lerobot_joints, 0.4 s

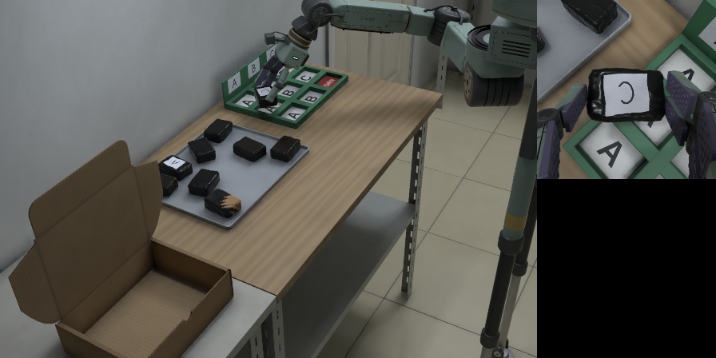R joints 62 84 -77 106 -92 69 0, 805 9 89, 42 40 -82, 69 -73 0, 75. Torso joints 617. Base. Camera -66 1415 999, 43 -68 -59, -86 -50 -5
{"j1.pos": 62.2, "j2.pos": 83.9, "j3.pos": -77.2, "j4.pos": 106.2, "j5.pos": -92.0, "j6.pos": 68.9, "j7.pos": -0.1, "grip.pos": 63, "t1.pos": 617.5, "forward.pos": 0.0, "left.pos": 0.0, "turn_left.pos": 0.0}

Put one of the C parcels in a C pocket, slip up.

{"j1.pos": 67.8, "j2.pos": 85.8, "j3.pos": -78.4, "j4.pos": 101.6, "j5.pos": -99.4, "j6.pos": 67.9, "j7.pos": 13.2, "grip.pos": 60, "t1.pos": 617.5, "forward.pos": 0.0, "left.pos": 0.0, "turn_left.pos": 0.0}
